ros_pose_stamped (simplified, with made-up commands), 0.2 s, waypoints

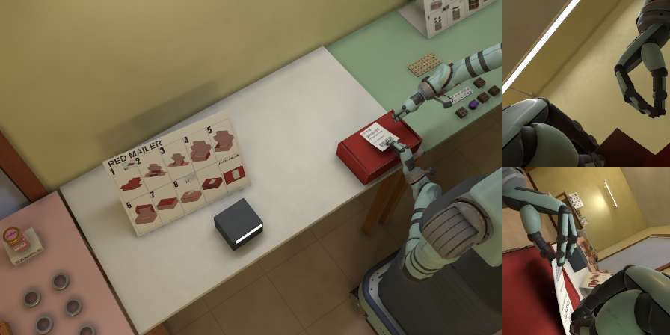R 484 -66 909, 22 43 -88, -14 90 40, 0, tips 12 37 104, 17 45 105, 3 42 105. L 421 10 896, 96 4 -27, -26 -8 -96, 0, tips 14 -34 104, 18 -42 105, 4 -42 105. Base. Camera -116 890 2404, 42 -26 -87, -54 -84 -1
right_pose: {position: {x: 0.4840, y: -0.0660, z: 0.9088}, orientation: {x: -0.044, y: 0.968, z: 0.214, w: 0.122}}
right_gripper: {position: 0.0000}
right_thumb: {thumb_x: 0.0124, thumb_y: 0.0372, thumb_z: 0.1040}
right_index: {index_x: 0.0174, index_y: 0.0454, index_z: 0.1049}
right_middle: {middle_x: 0.0034, middle_y: 0.0415, middle_z: 0.1049}
left_pose: {position: {x: 0.4212, y: 0.0103, z: 0.8959}, orientation: {x: -0.594, y: 0.530, z: -0.434, w: 0.421}}
left_gripper: {position: 0.0000}
left_thumb: {thumb_x: 0.0136, thumb_y: -0.0335, thumb_z: 0.1041}
left_index: {index_x: 0.0181, index_y: -0.0416, index_z: 0.1053}
left_middle: {middle_x: 0.0044, middle_y: -0.0419, middle_z: 0.1054}
base: {forward: 0.0000, left: 0.0000, turn_left: 0.000}

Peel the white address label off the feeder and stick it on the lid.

right_pose: {position: {x: 0.4838, y: -0.0645, z: 0.9088}, orientation: {x: -0.042, y: 0.970, z: 0.210, w: 0.119}}
right_thumb: {thumb_x: 0.0125, thumb_y: 0.0390, thumb_z: 0.1031}
right_index: {index_x: 0.0178, index_y: 0.0437, index_z: 0.1049}
right_middle: {middle_x: 0.0035, middle_y: 0.0406, middle_z: 0.1044}
left_pose: {position: {x: 0.4197, y: 0.0100, z: 0.8839}, orientation: {x: -0.642, y: 0.576, z: -0.366, w: 0.348}}
left_thumb: {thumb_x: 0.0150, thumb_y: -0.0457, thumb_z: 0.0995}
left_index: {index_x: 0.0168, index_y: -0.0334, index_z: 0.1015}
left_middle: {middle_x: 0.0043, middle_y: -0.0375, middle_z: 0.1028}
base: {forward: -0.0002, left: 0.0000, turn_left: 0.001}
